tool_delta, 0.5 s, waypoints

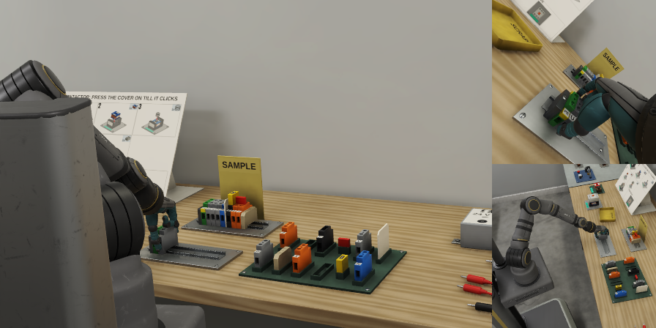R -200 519 1522, 5 98 19, 47 -19 86, 39, tips 10 4 104, 12 74 105, 5 38 53. Base. Camera 555, -2 24 97, 100 7 0

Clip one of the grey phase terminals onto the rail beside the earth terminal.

R498510457499500500513t503491500i501508500m500500506 B500500500
